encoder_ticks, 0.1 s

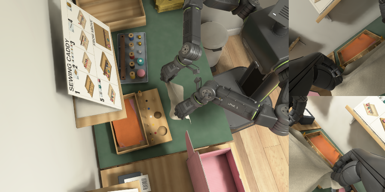R joints 121 18 -108 90 -98 68 -107, 582 -11 227, 3 0 -100, 100 3 3, 1, tips 13 36 103, 18 48 105, 4 51 104, -11 46 102, -23 48 91. L joints 125 38 -115 98 82 -65 64, 591 154 227, 3 0 -100, -100 -3 -3, 0, tips 14 -37 102, 18 -49 104, 4 -50 104, -11 -48 103, -23 -49 92. Torso joints 614. Base. Camera 844 480 1458, -9 -35 -93, -93 37 -4
3426,2258,817,3073,937,2827,827,1,13,36,103,18,48,105,4,51,104,-11,46,102,-23,48,91,3472,2480,744,3163,2979,1310,2776,0,14,-37,102,18,-49,104,4,-50,104,-11,-48,103,-23,-49,92,614,0,0,2048

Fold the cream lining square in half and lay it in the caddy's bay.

3427,2258,817,3075,937,2828,829,0,14,42,100,18,44,103,4,50,104,-11,46,102,-23,48,91,3474,2482,744,3166,2979,1310,2777,0,14,-41,101,18,-47,103,4,-50,104,-11,-47,102,-23,-49,92,614,46,-22,2031
